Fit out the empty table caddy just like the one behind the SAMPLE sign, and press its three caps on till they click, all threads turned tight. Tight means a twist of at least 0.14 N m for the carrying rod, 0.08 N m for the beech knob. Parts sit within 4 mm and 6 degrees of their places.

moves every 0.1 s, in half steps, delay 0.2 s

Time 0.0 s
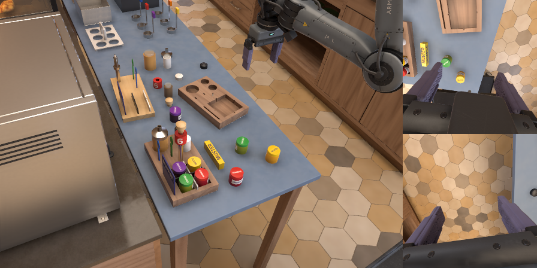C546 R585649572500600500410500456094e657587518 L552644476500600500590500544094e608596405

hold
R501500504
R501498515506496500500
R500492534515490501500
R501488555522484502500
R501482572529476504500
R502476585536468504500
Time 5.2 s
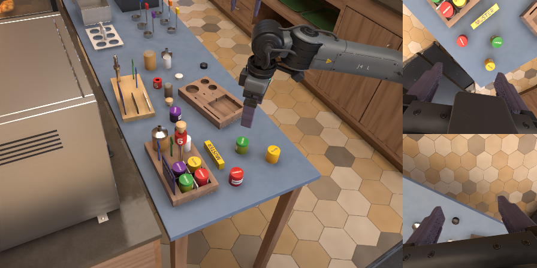C546 R542658591500600500593500464094e604548597 L540644411500600500531500595094e630596402

R500500500 B517507581
B516507579
B515507576
B515507573
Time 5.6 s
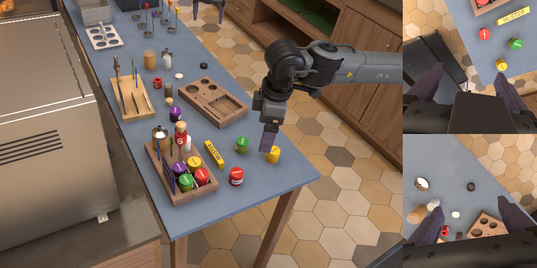C546 R508658569500600500599500485094e572548591 L546644394500600500510500600094e635596404

B514507569
B513506565
B513505561
B512504556
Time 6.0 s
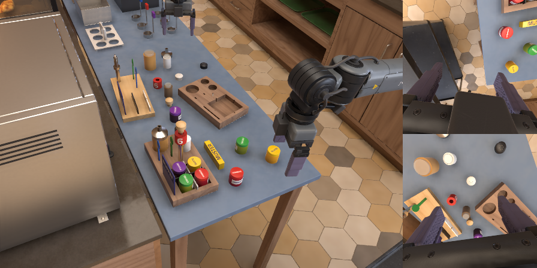C546 R478658537500600500600500510094e531548570 L557644375500600500485500599094e642596407

B511504550
B509503544
B508503538
B507502531
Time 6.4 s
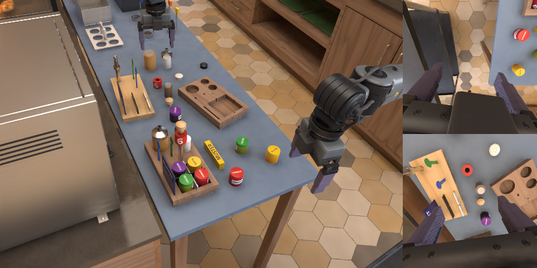C546 R465658515500600500597500524094e514548557 L566644367500600500471500596094e644596410

B505502524
B504501517
B502501511
hold
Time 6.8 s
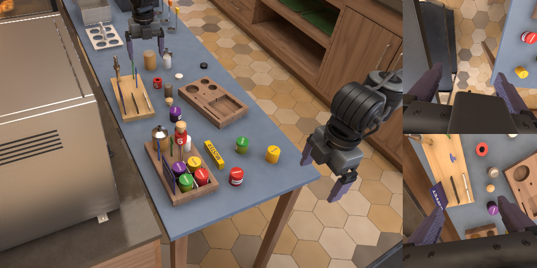C546 R457658500500600500595500533094e500548545 L572644361500600500462500593094e646596412

R500500500499500498500
hold
hold
hold
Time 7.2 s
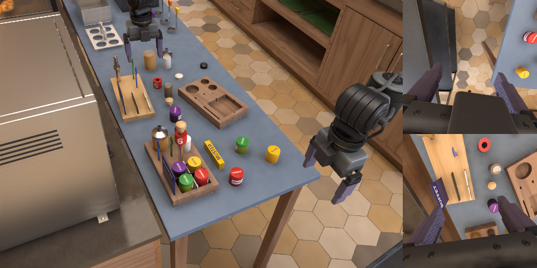C546 R457658499500600500594500533094e500548543 L572644361500600500462500592094e647596412

R500500500
R500504500 L500504500
R500516500e500516500 L500516500e500516500
R502534499e500534500 L500532500e500534500
R503546501e499544498 L500546500e500542500
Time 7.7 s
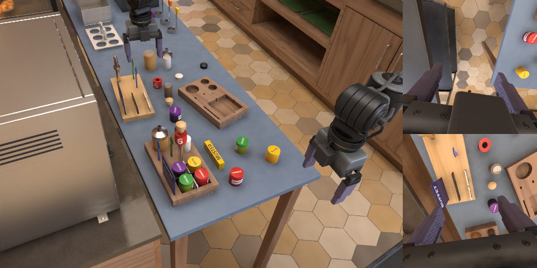C546 R457658499500600500594500533094e499549543 L572645361500600500462500592094e647596412

R500550500e500546496 L500550500e501540502
R500546500e499544498 L500546500e501540502
R500542500e500542500 L500540500e500540500
R498536501e501538502 L500538500e500540500
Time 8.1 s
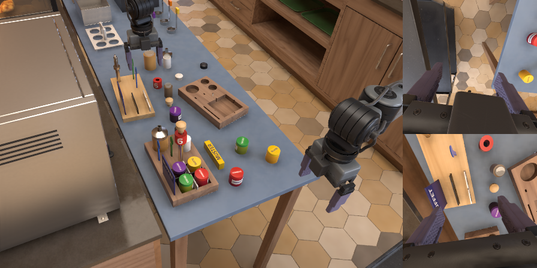C546 R457669499500600500594500534094e499560543 L572655361500600500462500592094e647606412

R500538500e500540500 L500540500e500540500
R500538500e500538500 L500538500e500540500
R501538502e500538500 L500536500e500540500
R500528500e500534504 L500528500e500540500
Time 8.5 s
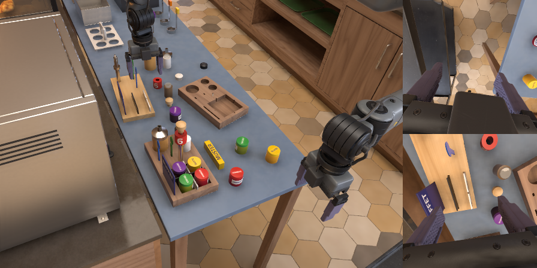C546 R457677499500600500594500533094e499568543 L572664361500600500462500592094e647615412

R500514500e500520504 Le500526500
L500502500
hold
hold
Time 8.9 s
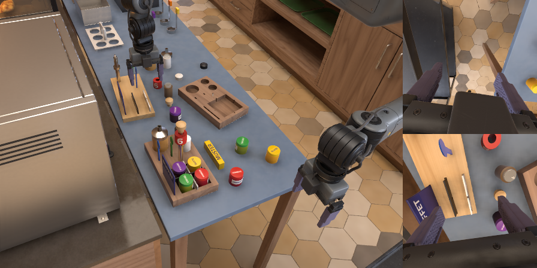C546 R457682499500600500594500533094e499573544 L572668361500600500462500592094e647620412

hold
R500500500500500500460
R500500500500500500460
R500500500500500500460
hold
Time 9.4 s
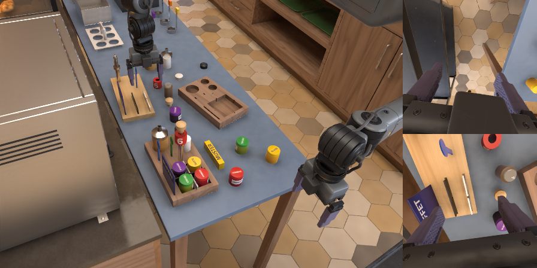C546 R457682499500600500594500533094e499573543 L572669361500600500462500592094e647620412

R500500500500500500460
R500500500500500500460
R500500500500500500466
hold
